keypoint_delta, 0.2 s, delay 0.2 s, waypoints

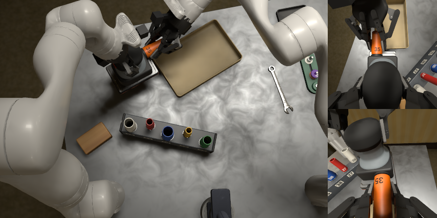R -27 962 393, -62 60 -50, -48 22 85, 33. L -97 893 333, 23 97 12, 49 -1 -87, 64. Camera 1092, 0 98 21, 100 0 0

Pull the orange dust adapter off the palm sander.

R511505498490510520499498505 L498494498494501510504500494
